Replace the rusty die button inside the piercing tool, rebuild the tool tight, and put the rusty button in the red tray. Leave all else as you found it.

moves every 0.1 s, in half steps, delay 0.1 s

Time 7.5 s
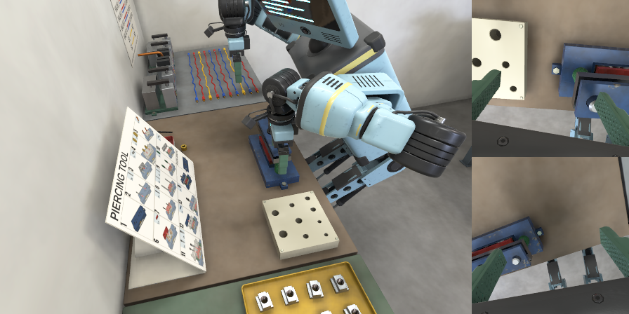C541 R494606482500600501496499600110e508572554 L520632398499600501496499600110e581585350

hold
R502494499e491512496 L500494500e504488503
R503478501e480522488 L500480500e508464507
R501464502e477520483 L501462502e513444511
R500456500e483510482 L501454502e513438511
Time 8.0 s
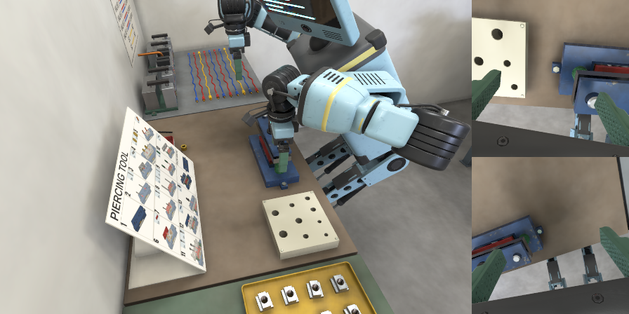C541 R495601482500600501496499600110e505575552 L520627398499600501496499600110e583579352

R500458500e489500481 L500458500e510440510
R497470499e495488491 L499470498e507448508
Le503468505
hold
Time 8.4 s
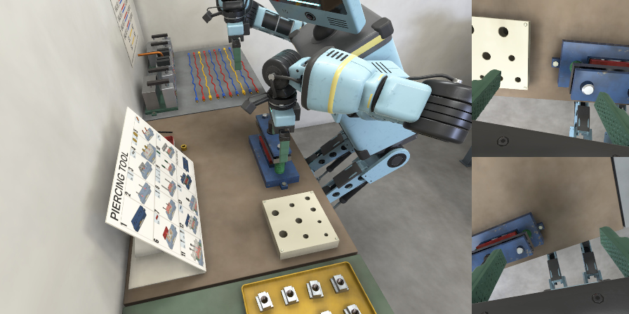C541 R494595482500600501496499600110e504573549 L520621398499600501496499600110e584568354

hold
R500498500 L500498500
hold
hold
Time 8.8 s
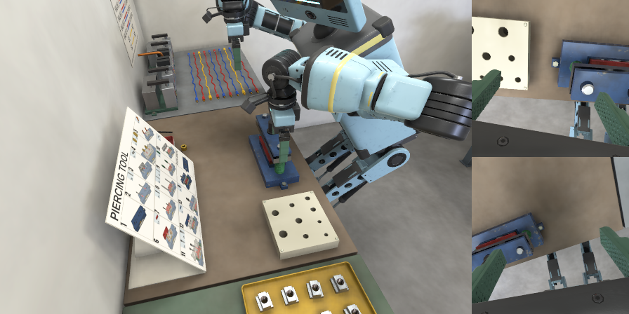C541 R494595482500600501496499600110e504574549 L520621398499600501496499600110e584568354

B499500507
B498501519
B497501535
B496501548
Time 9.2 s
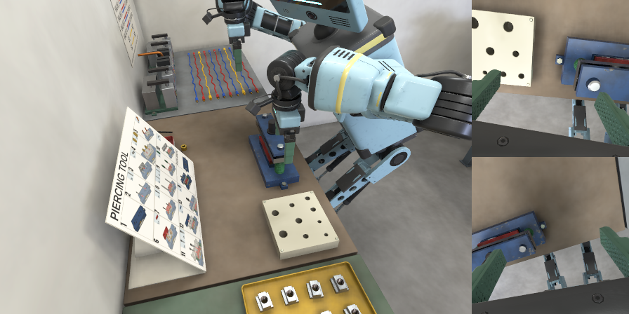C541 R496595476500600501491499600110e501573544 L526621393499600501490499600110e592568353

B495501558
B494501566
B494502571
B493502574
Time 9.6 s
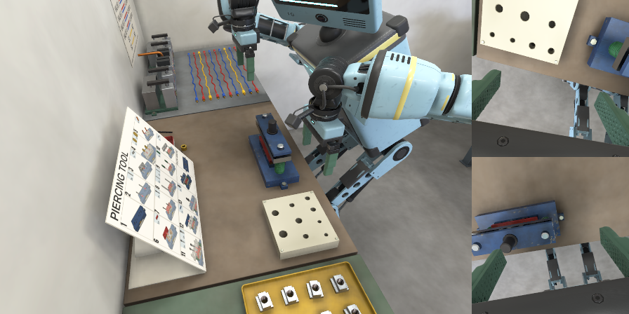C541 R503595455500600501472499596110e496573523 L549621380499600501471499596110e622568353

B494502571
B494501566
B495501558
B496501546
